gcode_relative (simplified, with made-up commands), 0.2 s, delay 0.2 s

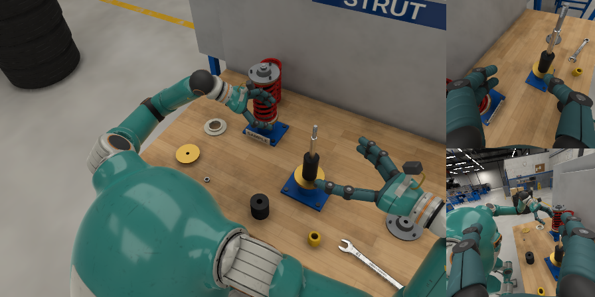R 318 -295 487, 11 99 -7, 99 -12 -12, 126, tips 0 -75 146, 12 74 147, -12 74 147. L 507 26 294, 49 -62 -61, -84 -53 -13, 77, tips 0 48 146, 12 -46 147, -12 -46 147. Base. Camera -118 -428 1076, 43 47 -77, 63 -76 -12

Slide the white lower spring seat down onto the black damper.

T2 G91 G1 X-0.3 Y42.4 Z-22.2 A-0.2 B-0.1 C1.1 S77.1
